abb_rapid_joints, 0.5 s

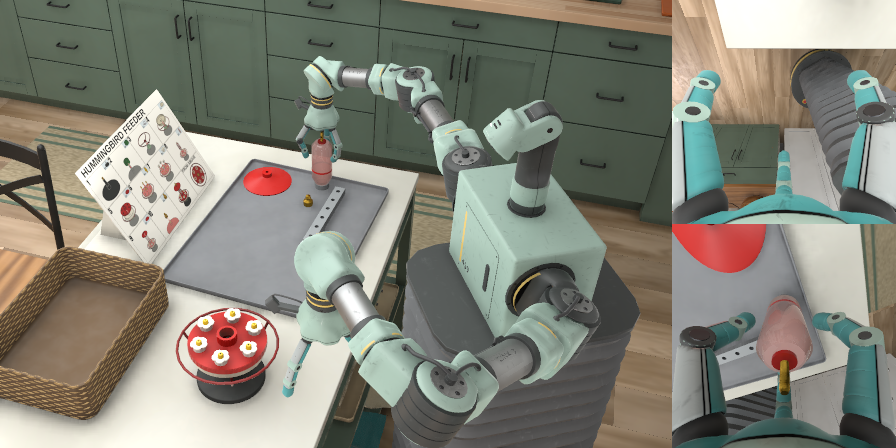R joints 77 96 -90 56 -111 96 -72, 228 -786 125, 0 0 -100, -100 -4 0, 73, tips 0 -45 147, 38 22 147, -39 22 147. L joints 109 36 -86 111 -112 122 -55, 429 142 324, 0 0 -100, 0 -100 0, 142, tips 0 82 147, 71 -41 147, -71 -41 147. Torso joints 381. Base. Camera 633 1031 1362, -19 -76 -63, -97 23 1
T_ROB_R: MoveAbsJ [77.5,95.5,-90.1,55.8,-110.8,96.1,-72.1], vmax, fine, tool0;
T_ROB_R: g_MoveTo 72.9;
T_ROB_R: Set_thumb [0.0,-44.7,147.0];
T_ROB_R: Set_index [38.2,22.4,146.8];
T_ROB_R: Set_middle [-38.5,22.0,147.0];
T_ROB_L: MoveAbsJ [109.3,35.6,-86.2,110.5,-111.8,121.6,-54.8], vmax, fine, tool0;
T_ROB_L: g_MoveTo 142.1;
T_ROB_L: Set_thumb [0.0,82.0,146.6];
T_ROB_L: Set_index [71.1,-41.0,146.5];
T_ROB_L: Set_middle [-71.1,-41.0,146.5];
Set_torso [381.4];
Set_base [0.0,0.0,0.0];

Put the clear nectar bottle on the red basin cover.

T_ROB_R: MoveAbsJ [77.4,95.5,-90.2,55.7,-110.6,95.8,-72.1], vmax, fine, tool0;
T_ROB_R: g_MoveTo 58.7;
T_ROB_R: Set_thumb [0.0,-42.0,146.1];
T_ROB_R: Set_index [34.8,20.2,145.8];
T_ROB_R: Set_middle [-35.1,19.8,146.0];
